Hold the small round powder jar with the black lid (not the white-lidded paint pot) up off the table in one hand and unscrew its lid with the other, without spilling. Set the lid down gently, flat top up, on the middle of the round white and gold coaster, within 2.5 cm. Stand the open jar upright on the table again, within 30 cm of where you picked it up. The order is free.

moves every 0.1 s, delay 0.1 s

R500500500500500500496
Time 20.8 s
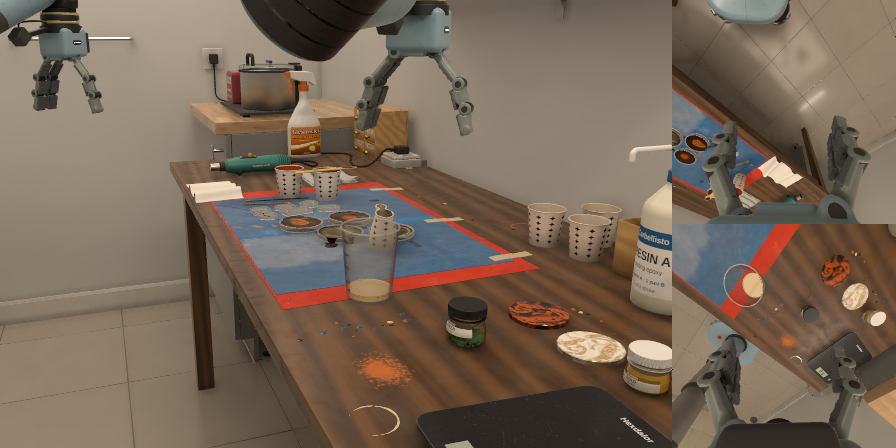C515 R521524445500600501591500458104e493485372 L377529540501600500410501543104e344497472

R501499499500502500500 L502500500499499499500
R503499498500504500492 L507501500498497497495
R506498496500508500500 L512502501496494495500
R509497494500512500497 L517503501493491492500
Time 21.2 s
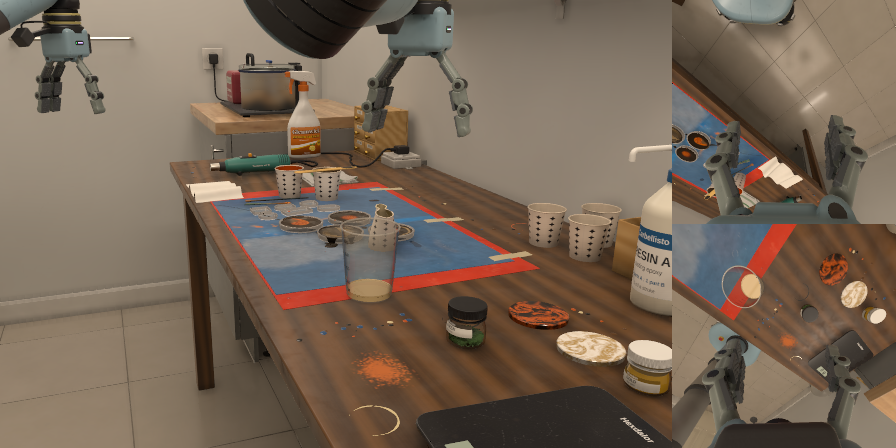C515 R522524445500600501589500455096e493485372 L378529540502600498409503541099e344496472

R512497492500515500500 L520503500491489491500
R513497491500517500496 L522501499490488490495
R514496491500518500500 L523499499489488490500
R514496491500519500496 L522498498488488490500
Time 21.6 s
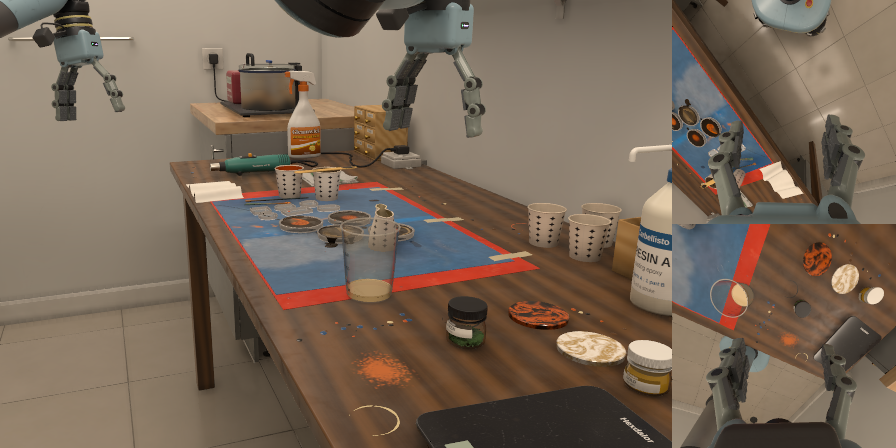C515 R527522441500600500576500435088e497481369 L388531540518597485405521523094e344493477

R514496491500519500500 L521498497488488491500
R514496491500518500496 L521496497488488491495
R513496491500517500500 L521494496488488491500
R512496491500516500497 L520493496488489492500
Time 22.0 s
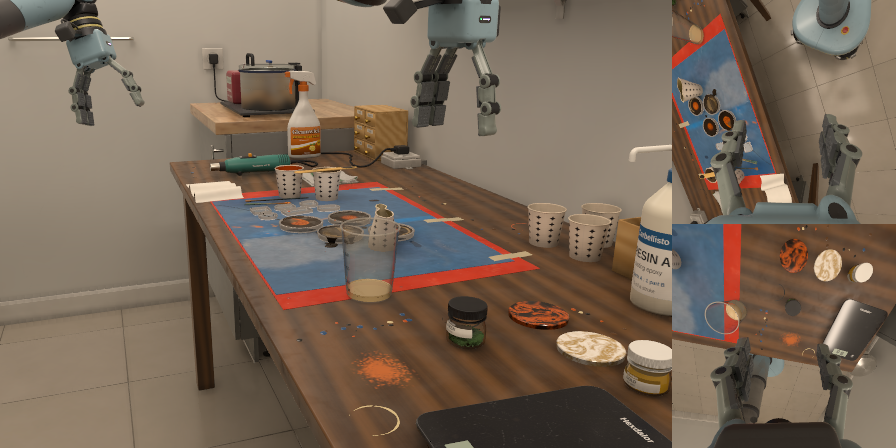C515 R532521438500600500557500418080e500476366 L396530539532591474406534504089e345489482

R511496493500514500500 L517495496489490493500
R509497494500512500496 L514495498491492494495
R506498495500509500500 L510496498493494496500
R504499497500506499500 L507496498495496497500
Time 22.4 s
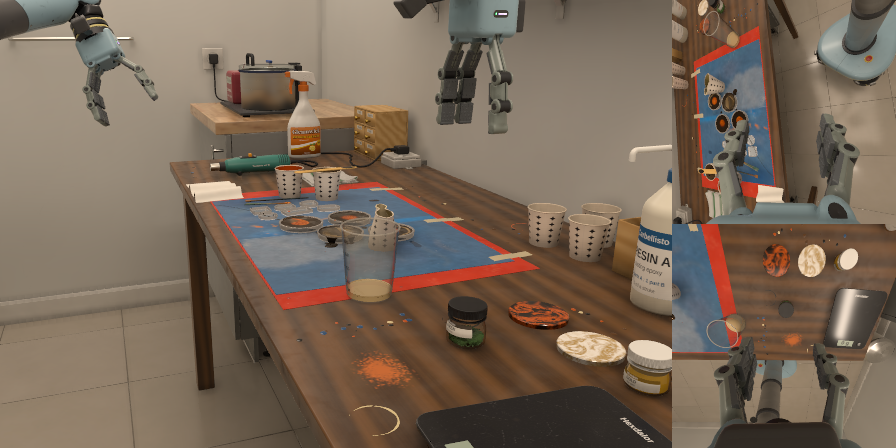C515 R538520434500600500537500407072e503472363 L404527537546582464411542482084e345487485

R502499498
R501499499500501500500 L501499500499499499500
hold
hold
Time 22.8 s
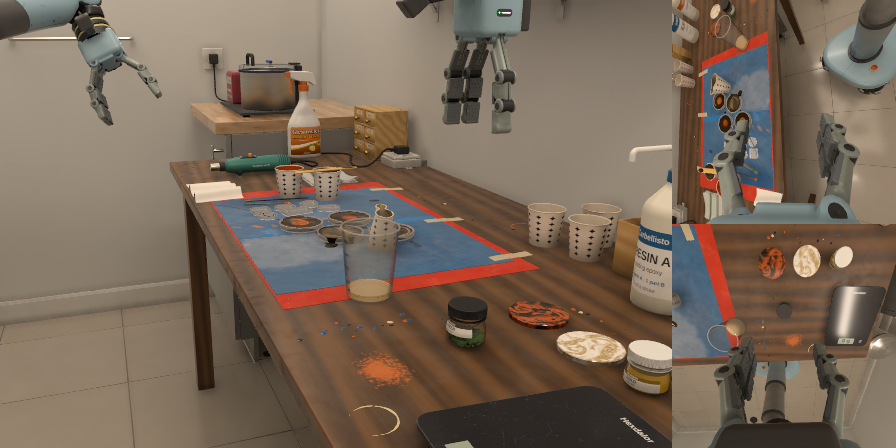C515 R539520434500600500533500406072e503470362 L406526537549579463413543478084e345487486

hold
R499501500 L499501499
R499506500e500507501 L499506499e500507499
R500512500e500514500 L500513500e500514500
R500518500e501519500 L500519500e500520500
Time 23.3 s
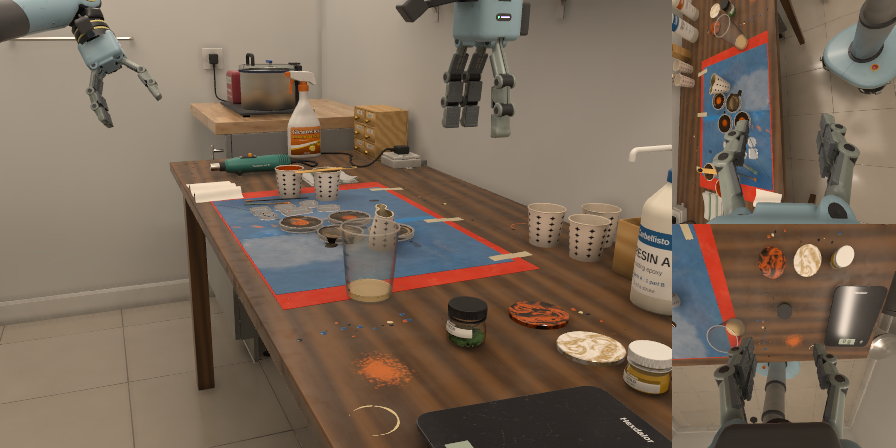C515 R538522434500600500533500406072e503472363 L406528537549579463413543478084e345487485

R500523500e500522500 L500522500e500522500
R500527499e498525501 L500527500e500523499
R500526499e499524501 L499527500e500523499
R500523499e500522500 L500523500e500523499
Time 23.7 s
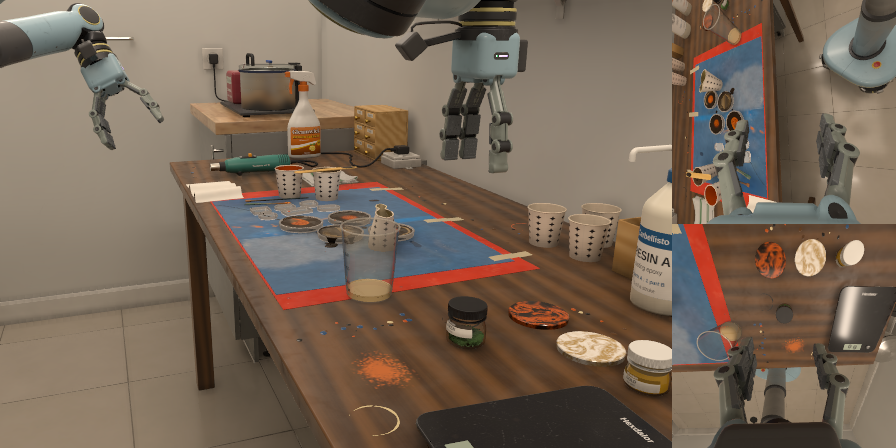C515 R539531434500600500533500406072e503481363 L406538537549579463413543478084e345497485

R499520500e500521500 L500520500e500523499
R499520500e501521500 L500520499e500523499
R500522500e500522500 L499522499e500523499
R500522499e500521500 L500522500e500522500
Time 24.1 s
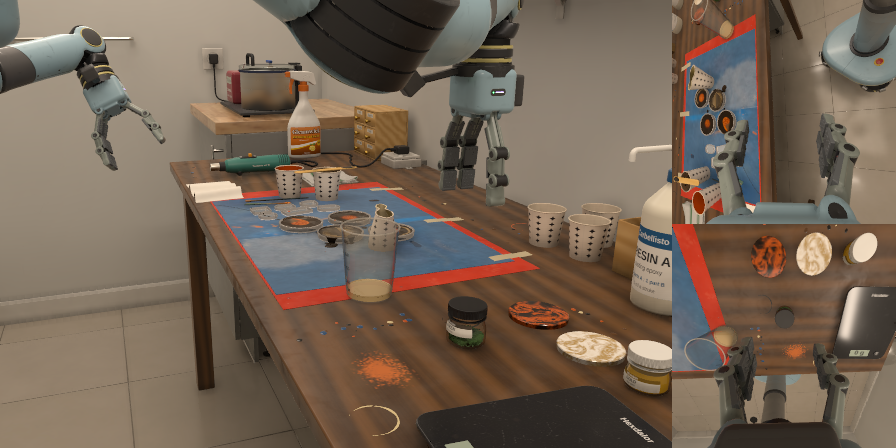C515 R538542434500600500533500406072e503490363 L406549537549579463413543478084e345506485

R500520499e501520500 L500521500e500522500
R500520500e501520500 L500520500e500522500
R499519500500500500500e501520500 L499519499e500523500
R499520500e501520500 L499519500e500523500
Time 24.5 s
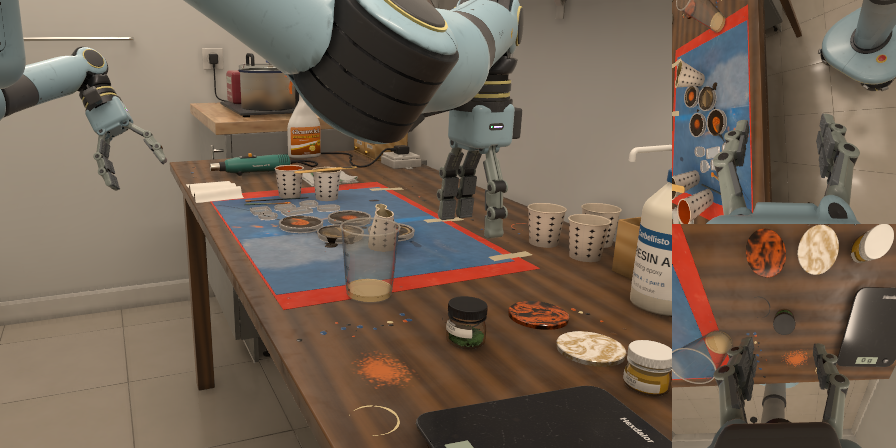C515 R539550434500600500533500406072e503499362 L406557537549579463413543478084e345516485

R500521500e501520500 L500521500e500523500
R500519500e502519499 L500520500e500523500
R500514500e504516498 L500514500e500523500
R500508500e503510499 L500508500e500515500
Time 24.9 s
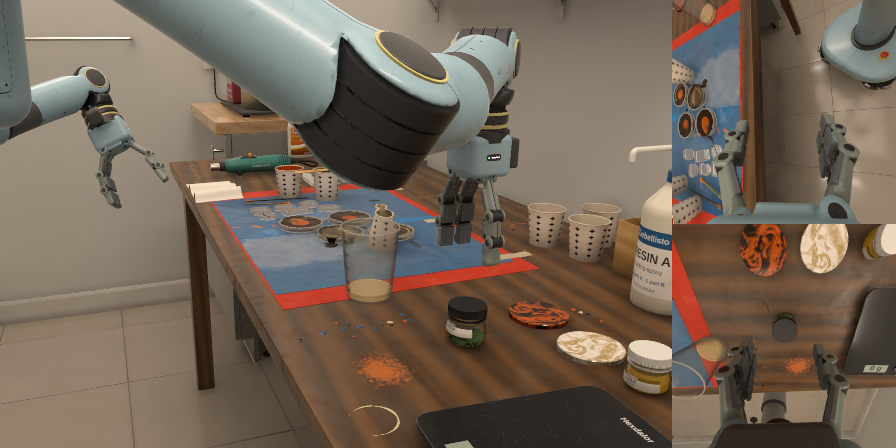C515 R538559434500600500533500406072e504508362 L406567537549579463413543478084e345526485

L500502500
hold
hold
hold
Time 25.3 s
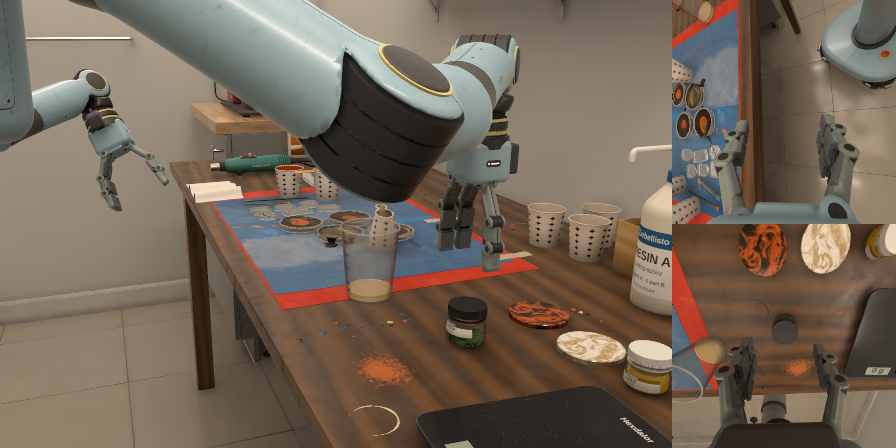C515 R539561434500600500533500406072e505510362 L406567537549579463413543478084e345530486

hold
R499506499500500500497
R500514499500500500495
R500522498
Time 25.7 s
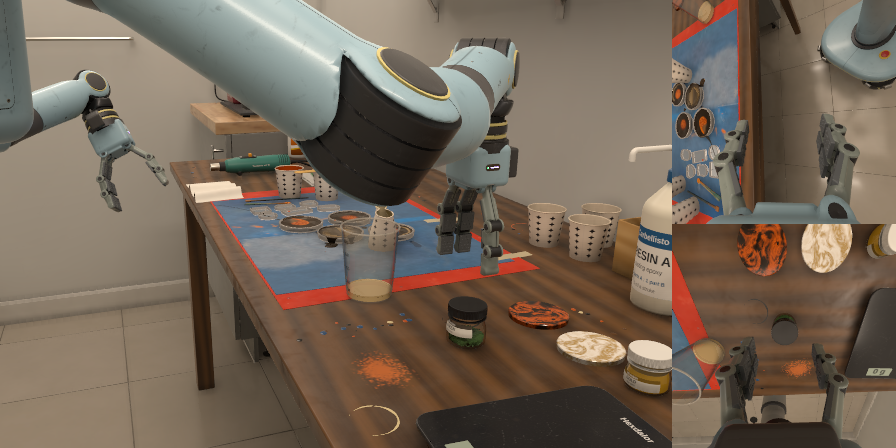C515 R538563434500600500533500406067e504511362 L406568537549579463413543478084e345530486

R500526498
R499526498
R499522499500500500496
R499516499
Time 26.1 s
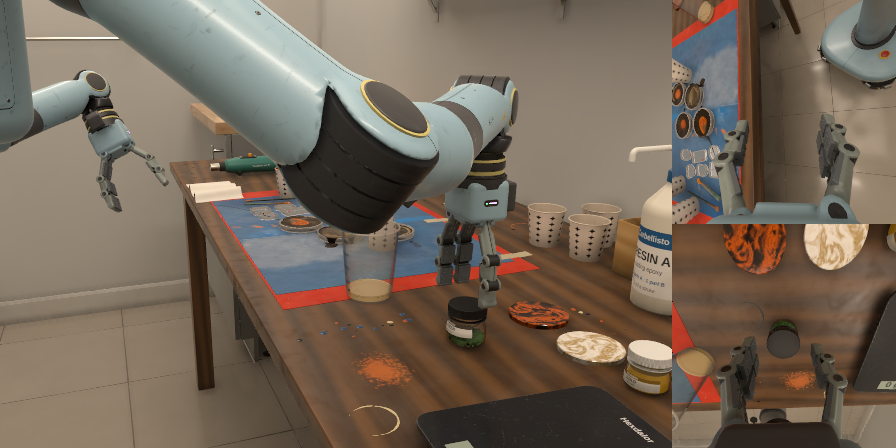C515 R539572433500600500533500406067e501516363 L406568537549579463413543478084e345530486

R500511500
R500506500
hold
hold
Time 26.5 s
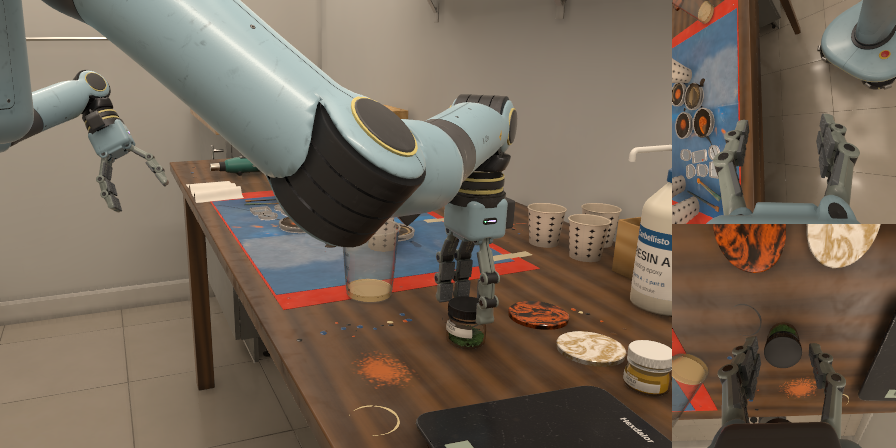C515 R538577433500600500533500406063e499519364 L406568537549579463413543478084e345530486

R500499499500500499460
R500499499500500499460
R499500500500500500460
R499500500500500500460
R500500500500500500460
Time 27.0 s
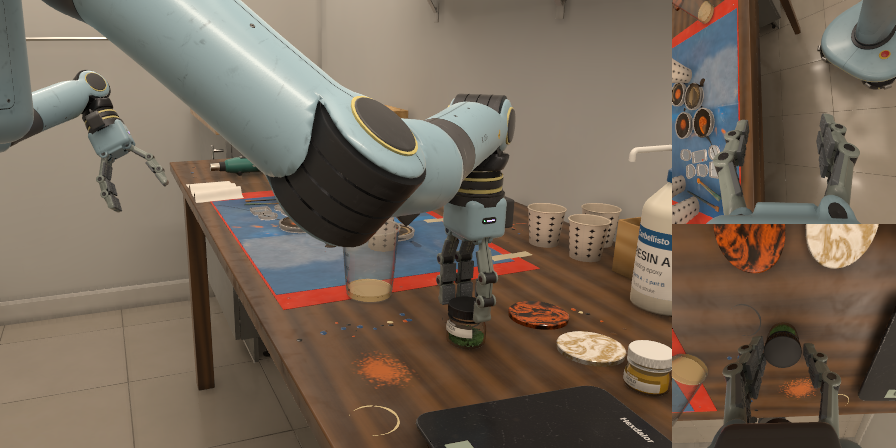C515 R538577433500600500533500406047e499519364 L406568537549579463413543478084e345530486

R500500499500500500490
R500500500500500500490
R500500500500500500490
hold
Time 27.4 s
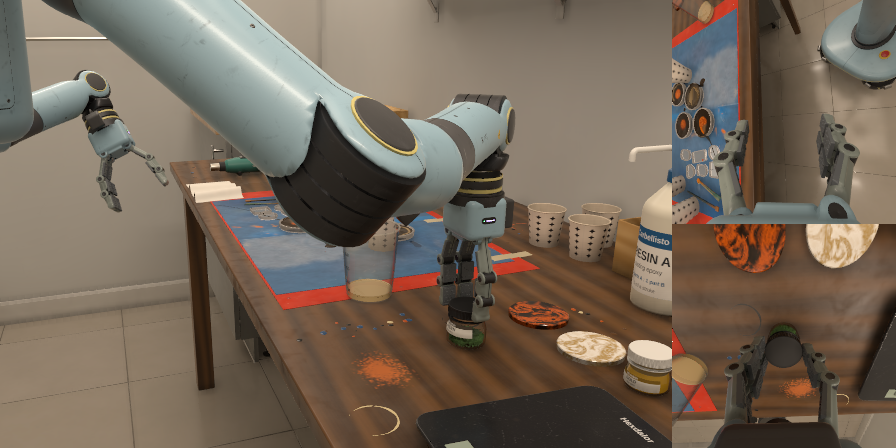C515 R538577433500600500533500406046e499519364 L406568537549579463413543478084e345530486

hold
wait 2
R500492501 L503499499498498499500
R500483503500502500500 L507498499496496497500
R501478512501507500500 L512497498493493495500
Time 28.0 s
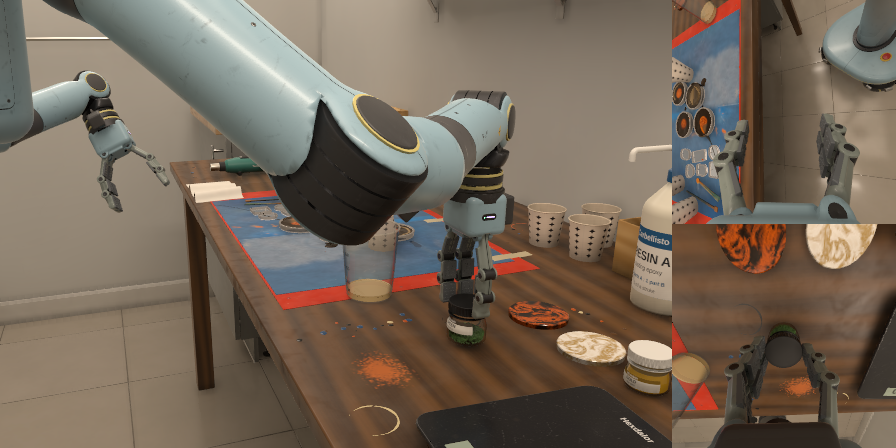C515 R539575433501600500533500405046e499519364 L407567537550578462413544475084e345530486

R502479523503512499500 L515496497490491494500
R502482531503516499500 L518495497488490493500
R500485534503518499500 L520494497487489492500
R498487536503519499500 L521494497487488492500
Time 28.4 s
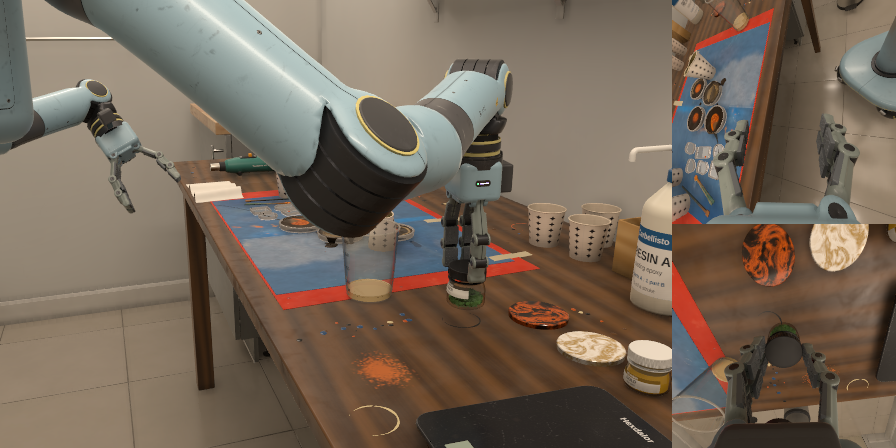C515 R539567444501600503514503401046e500519371 L414566536562567459422546457084e346529486

R496488537503519499500 L521495497487488492500
R494488538503519500500 L520495497486488492500
R491488539502519500500 L520494498486488492500
R488488540502519500500 L520494498487488492500
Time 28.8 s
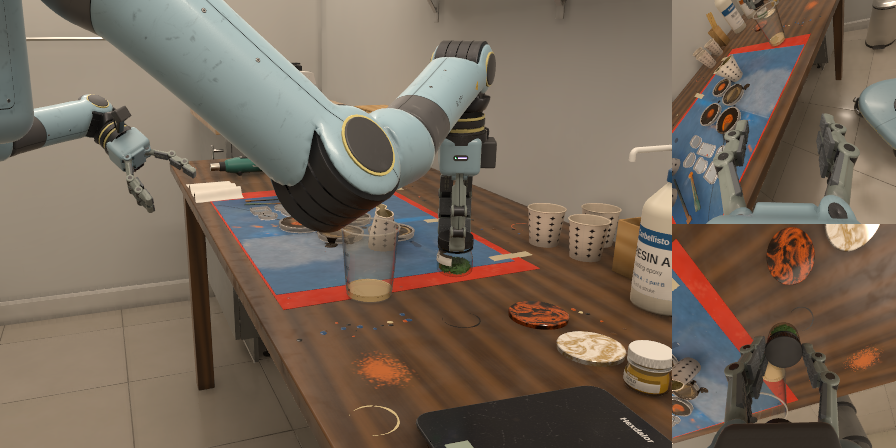C515 R538562460503600506485507401046e496524388 L423563534576550459437542435084e346529486

R485488541502519500500 L521494498487488491500
R482489540501518500500 L520494498487488491500
R479490540500518500500 L520494498487489492500
R475491539500519501500 L520494499486489492500
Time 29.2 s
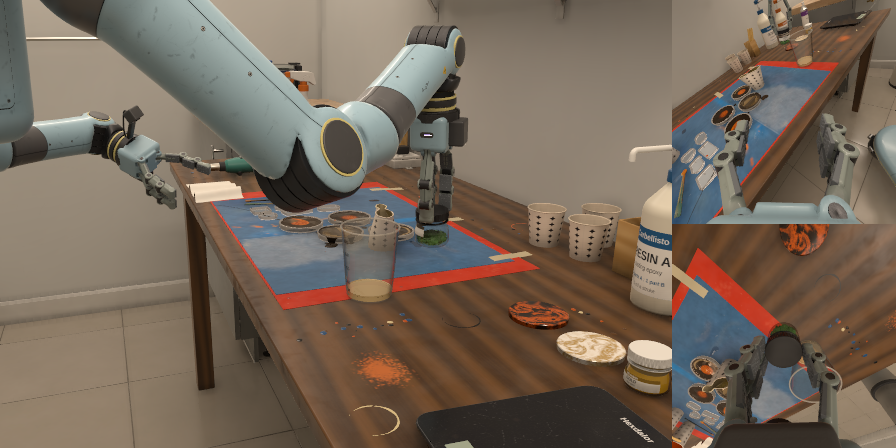C515 R531557477505600507458508409046e490525407 L432561534588533465454534418084e347531483

R472491538499519501500 L520494499486488492500
R469492536499519501500 L519494498486488492500
R466493535499519500500 L519494499487489492500
R464495533499518500500 L519494500487489492500
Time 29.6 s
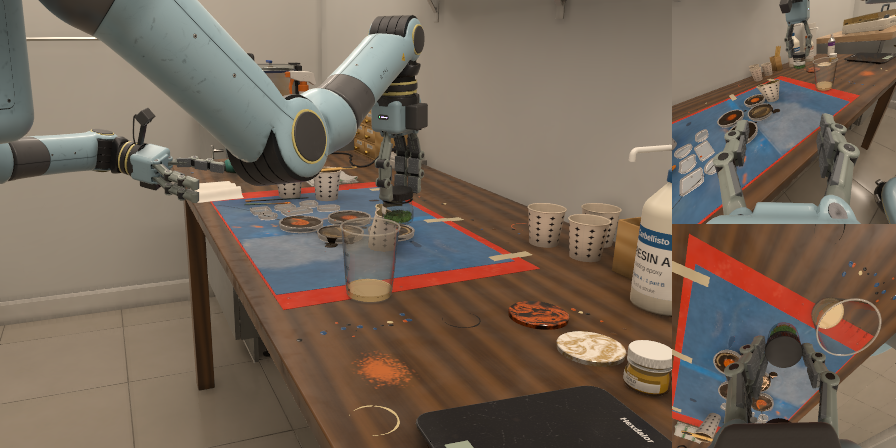C515 R521554492504600504437506423046e480524424 L439559533595518474470521407084e350534478

R462496531499518501500 L517495500488490493500
R459496529500519502500 L514496499490492494500
R458495528500519501500 L511496499492493495500
R457496527499519501500 L508497499494495497500
